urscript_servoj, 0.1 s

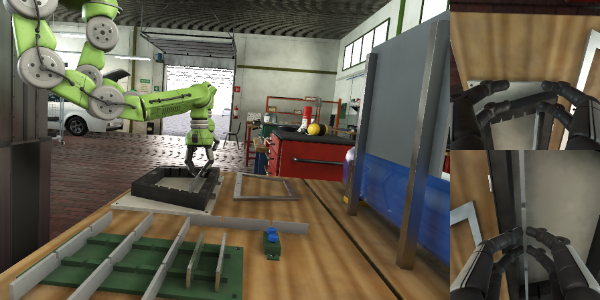R joints -38 9 45 51 133 125 -7, 484 102 70, 7 0 -100, -100 0 -7, 0, tips 18 -9 146, 18 8 146, -18 8 146, -18 -8 147. L joints 27 -15 68 57 125 141 -81, 450 384 101, 0 0 -100, 100 0 0, 46, tips 18 31 131, 18 -31 131, -18 -31 131, -18 31 131. Torso joints 794. Base. Camera 633 -995 288, -6 99 -12, 99 7 8
servoj([-0.6613, 0.1499, 0.7783, 0.8886, 2.3221, 2.1902, -0.1156]) # right
rq_move(254) # right
set_thumb([0.018, -0.009, 0.146]) # right
set_index([0.018, 0.008, 0.146]) # right
set_middle([-0.018, 0.008, 0.146]) # right
set_ring([-0.018, -0.008, 0.147]) # right
servoj([0.4641, -0.2611, 1.1796, 0.9974, 2.1805, 2.4639, -1.4204]) # left
rq_move(162) # left
set_thumb([0.018, 0.031, 0.131]) # left
set_index([0.018, -0.031, 0.131]) # left
set_middle([-0.018, -0.031, 0.131]) # left
set_ring([-0.018, 0.031, 0.131]) # left
set_torso([0.794])
set_base([0.000, 0.000, 0.0000])

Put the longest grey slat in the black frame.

servoj([-0.6338, 0.2368, 0.7373, 0.7973, 2.3516, 2.2243, -0.1536]) # right
rq_move(255) # right
set_thumb([0.018, 0.005, 0.140]) # right
set_index([0.018, -0.010, 0.137]) # right
set_middle([-0.018, -0.010, 0.137]) # right
set_ring([-0.018, 0.012, 0.136]) # right
servoj([0.4643, -0.2622, 1.1807, 0.9977, 2.1800, 2.4647, -1.4211]) # left
rq_move(163) # left
set_base([0.000, 0.000, 0.0001])
